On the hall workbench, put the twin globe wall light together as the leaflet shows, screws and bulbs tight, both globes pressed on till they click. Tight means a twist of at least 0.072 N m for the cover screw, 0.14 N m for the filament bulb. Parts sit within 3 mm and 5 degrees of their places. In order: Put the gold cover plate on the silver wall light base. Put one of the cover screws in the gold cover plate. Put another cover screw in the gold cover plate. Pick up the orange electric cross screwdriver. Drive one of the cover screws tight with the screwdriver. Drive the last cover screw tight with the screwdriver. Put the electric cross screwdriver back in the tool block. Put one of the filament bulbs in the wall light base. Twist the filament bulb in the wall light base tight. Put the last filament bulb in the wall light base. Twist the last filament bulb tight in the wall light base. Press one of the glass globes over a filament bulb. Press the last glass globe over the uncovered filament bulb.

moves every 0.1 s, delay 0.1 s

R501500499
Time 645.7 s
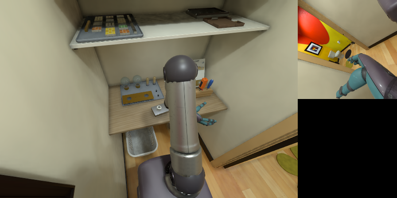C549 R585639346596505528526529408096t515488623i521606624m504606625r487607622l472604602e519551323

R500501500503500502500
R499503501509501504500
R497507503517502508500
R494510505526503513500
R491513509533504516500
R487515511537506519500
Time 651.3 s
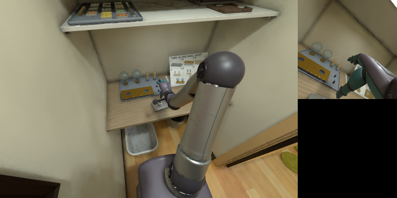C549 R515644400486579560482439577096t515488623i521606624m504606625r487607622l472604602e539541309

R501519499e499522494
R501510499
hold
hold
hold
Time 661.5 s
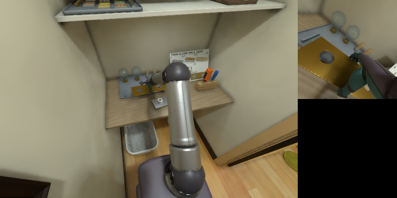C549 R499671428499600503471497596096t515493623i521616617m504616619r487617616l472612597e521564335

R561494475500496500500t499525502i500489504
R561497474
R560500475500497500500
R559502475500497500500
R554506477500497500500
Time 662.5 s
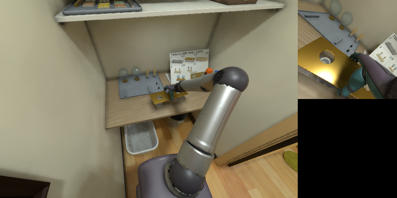C549 R538675412499600503463497593096t515493623i521616617m504616619r487617616l472612597e563562324

hold
hold
Rt499525502i500490504m501492502r501495502
hold
hold
Rt499527502i500488505m501490503r500494502l500498501
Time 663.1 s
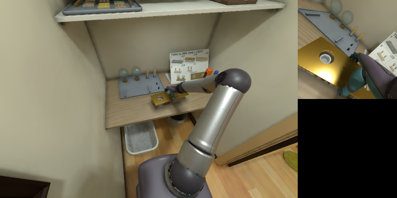C549 R539676412499600503463497593096t515493623i521617617m504617619r488617616l472612597e566564323

hold
hold
hold
hold
hold
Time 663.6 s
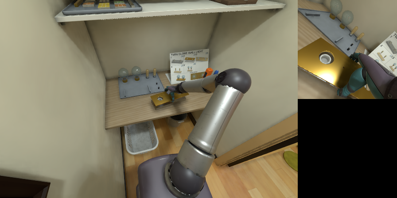C549 R539676412499600503463497593096t515493623i521616617m504616619r488616616l472610598e566564323

R499498499
hold
Rt499528502i500490504m500491502l500499501
R499498499
hold
hold
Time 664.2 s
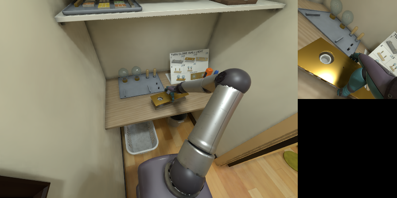C549 R539676412499600503463497593096t515493623i521616617m504616619r488616616l472609599e566564323

R499504499501500502500
R499510499502500504500
R500516499
R500517499
R500517499
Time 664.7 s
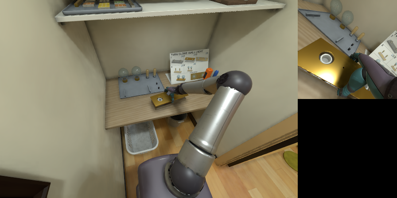C549 R539679412496600504463495593096t514493623i521616618m504616619r488616616l472609599e569567324

R499516499
R500514499t500528502i499491503r500493503l500501500
R500511499
R500508499
R500507499
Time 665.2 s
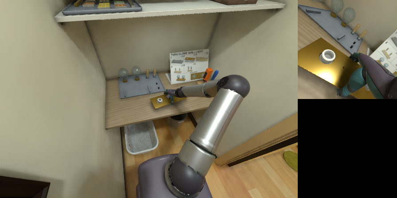C549 R539686412496600504463495593096t515493623i521616617m504616619r487616616l472610599e572572326

hold
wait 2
R500501499t500522502i500494502m500493501r500494502
Rt500507501i500498501m500498500r500498501
R500500499t500499499i500501499m500501499r500501499
R499498499t500497499i500503498m500503498r500503498l500503498
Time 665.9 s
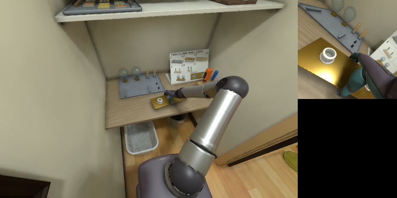C549 R539688412496600504463495593096t515493623i521617617m504617619r487616616l472608600e573574327

R499489499t500495498i500505496m500505496r500504497l500504497
R500479499500501501500t500485493i500508494m500507495r500507495l499511490
R500470499501502501500t500484493i500504497m500503498r500504497
R499465500503503502500t499488494i500499501l499506494
R497462502509507503500t500494497
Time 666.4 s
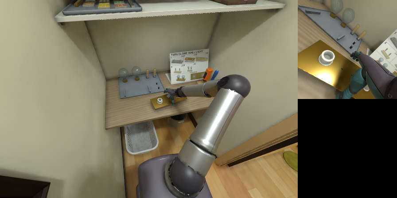C549 R539683412495600504464494593096t515478617i521624611m504623614r487623611l472616593e572571325

R495461505515511504500t500497498
R493458509521516505500
R490455512525519505500e519499482
R489454514527520504500e515502488
R488455514527520503500e509505496
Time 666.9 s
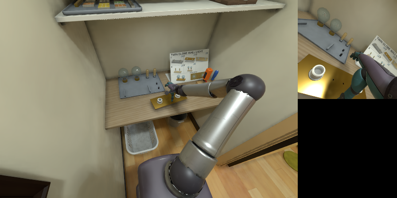C549 R537668416492597525479474594096t515472614i521621614m504622615r487623611l472617593e575565318

R489460513526519501500e503507504
R490467511523518501500e499509510
R492477507519514500500
R494486504514511499500
R496492501
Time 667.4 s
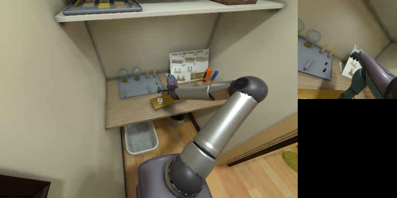C549 R533653422501583555502445583096t514472614i521621614m504622615r487623611l472617593e577567318

R498496500
R500498499502501500500
hold
hold
hold
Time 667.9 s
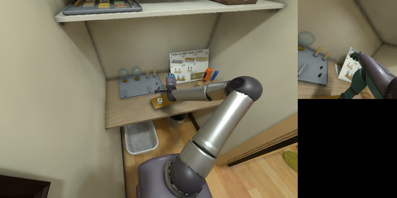C549 R533651423504579561506439579096t514472614i521621614m504622615r487623611l472617593e577569320

hold
B503495501
B509487502
B516477504
B523468505
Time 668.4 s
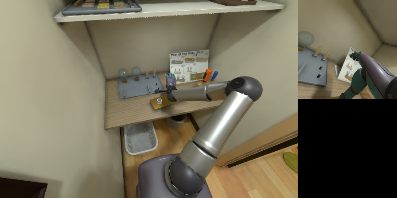C549 R533651423504579562506438578096t514472614i521621614m504622615r487623611l472617593e577569320

B529460507
B533453508
B536448509
B539445509
B540444510
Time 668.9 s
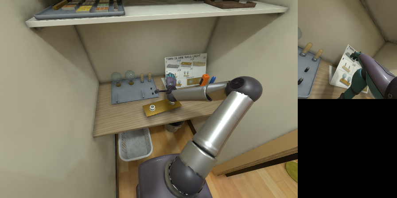C549 R533651423504579561506438579096t514472614i521621614m504622615r487623611l472617593e575569318

B540444510
B539446510
B536449509
B532454508
B527461506
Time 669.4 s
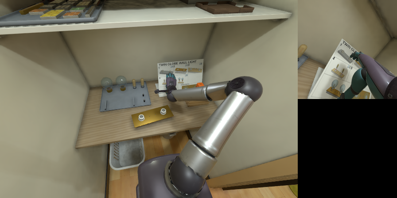C549 R532651423504579561506439579096t514472614i521621614m504622615r487623611l472617593e574569318

B522469505
B516478504
B509488502
hold
hold
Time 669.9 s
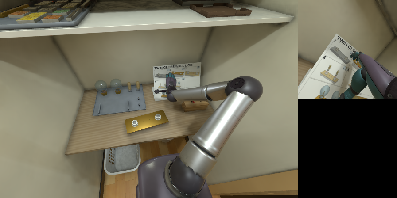C549 R532651422504579561506439579096t514472614i521621614m504622615r487623611l472617593e576569319

hold
hold
hold
hold
hold
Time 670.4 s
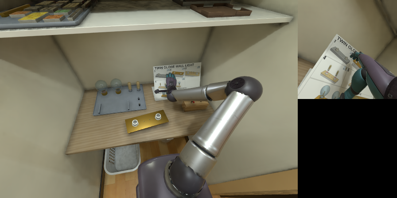C549 R533651423504579561506438579096t514472614i521621614m504622615r487623611l472617593e577569320

hold
Rt501501501i500499502m500494502r500499501
Rt502505504i497494505m500468503r500483505l499498502
Rt502510507i495488508m501435486r501440498l502466514
Rt498513508i495486508m502434466r502424473l506432499
Rt501511506m502457462r502442454l507429468
Rt500507503r502476458l504459454
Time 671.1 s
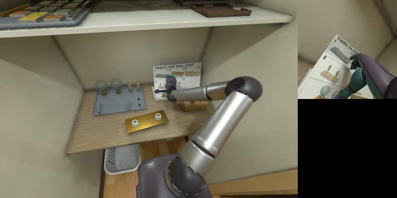C549 R533651423504579561506438579089t516481620i516611621m504560603r488565609l474580607e577569320

Rt500503501m501496491r501494482
Rm501499494r501499496
R499499499t499504501i500495501r500499497l501501497
R492500495498496500500t500515501i500488502
R483501490495492500500t500516500i500484500r500500497
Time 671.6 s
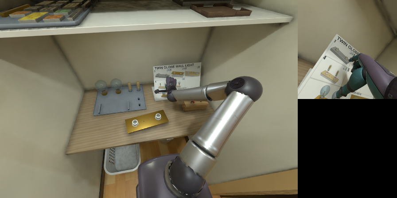C549 R533651423504579561506438579071t515489623i515605624m506544575r490540569l478539561e577569320

R472504486493489500500t500513497i500486494
R465507484493488500500t500509491i500487486
R460511484493488500500t501511484i501489484
R457513485493488500500i501490489e490501510
R457514488492489499500t500511491i501490496e487501512
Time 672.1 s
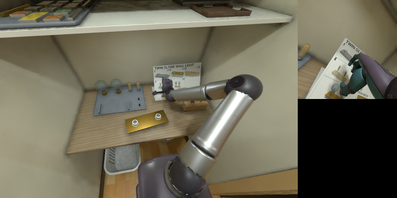C549 R522653418497583555496444583036t516511616i516580612m507544575r490540566l479540560e574567320

R456514490492489499500t500511496i501490499
R456515493491490498500t501510499i501490500
R456516495490490498500t502509500i501495500
R455516497488490497500t501506500i501496500
R455516499487489497500t500500499i501498499
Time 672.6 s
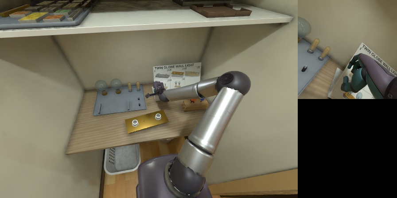C549 R505660415491589545483454587014t517526607i517566608m507544575r490540566l479540560e567567326

R456517502486489496500t499502497i501490496m500500498r500500498l500500498
R457519504485490495500t500501500i500499500m499500500r500500499l500499500
R457520506484490494500t500501500i500499500
R458521507484490494500t500501501i499505502m500500501r500500501l500500501
R463517508486491495500
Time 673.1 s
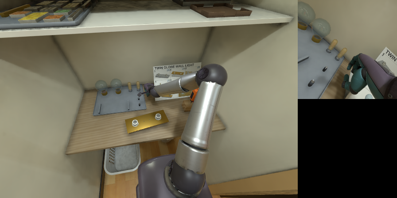C549 R488668415492596525468473591008t517530606i518561607m506544574r490540565l479539560e548563332

R471515508488492495500
R477511508490494496500
R480511507492494496500
R483514506492494496500
R487517505492494495500
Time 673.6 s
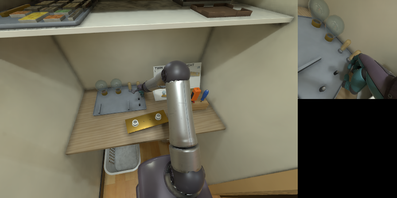C549 R477675417496600508457491590008t517531606i518564608m506544574r490540566l479539560e517562333

R492515503
Re477512501
R499503500499499499500
hold
hold
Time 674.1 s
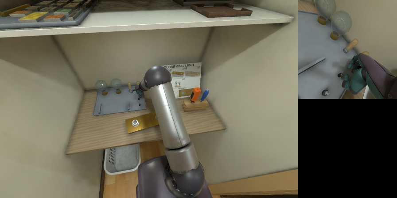C549 R474680419500600500452500588008t517531606i518564608m506544574r490540566l479539560e503567333

hold
hold
hold
R502499499
R503500499
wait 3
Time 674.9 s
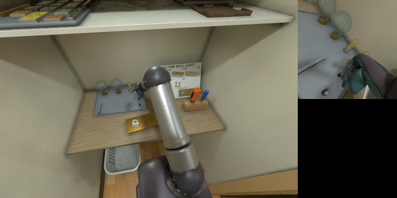C549 R474680419500600500452500588008t517531606i518564608m506544574r490540566l479539560e503567333

hold
R500507500
R499514500
R499520500
R500521499500500501500
R501514499
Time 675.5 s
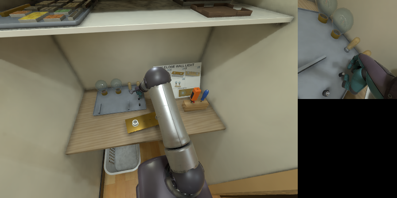C549 R473683419500600500452500588008t517531606i518564608m506544574r490540566l479539560e503569335

R501508499
hold
R501500499500500500500
hold
hold
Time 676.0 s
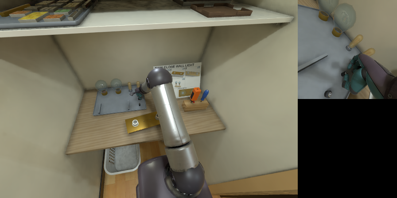C549 R473687419500600500452500588008t517531606i518564608m506544574r490540566l479539560e505572337

Rt501505500i501495500
hold
Rt500504500i500495500
Ri500495500
Ri501495500
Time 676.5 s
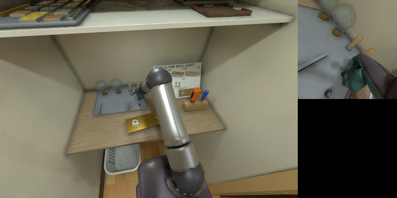C549 R473687419500600500452500588001t518535606i518559608m506544574r490540566l479539560e505572337

Rt500501500i501495500
Rt500502500i500495500
Rt500499500i500499500
Rt500501498i500498498m500500498r500500499l500500498
Rm500500497r500500497
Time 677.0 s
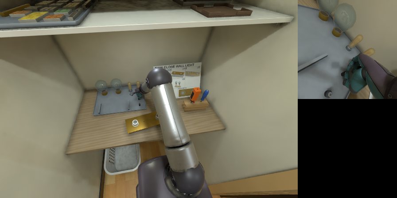C549 R473687419500600500452500588000t517535607i519554609m506544574r490540566l479539560e505571337

Rt501503499i501497499m500500497l501500497
Rm500500497r500500497
Rm500500497r500501498l501501498
Rt500503499r500501498l500501498
hold
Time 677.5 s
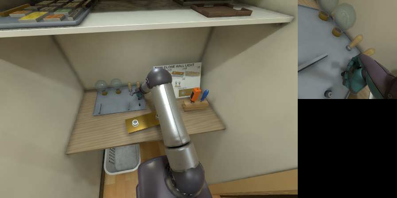C549 R473687419500600500452500588000t518535606i519554608m507544570r490540562l479540556e505572337

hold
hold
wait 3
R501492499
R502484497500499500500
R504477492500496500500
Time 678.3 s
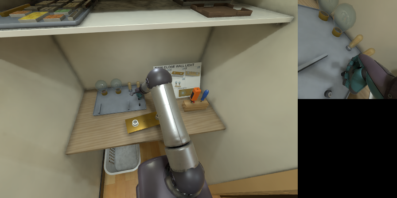C549 R473687419500600500452500588000t517535607i520554608m507544569r490541561l479540555e505571337

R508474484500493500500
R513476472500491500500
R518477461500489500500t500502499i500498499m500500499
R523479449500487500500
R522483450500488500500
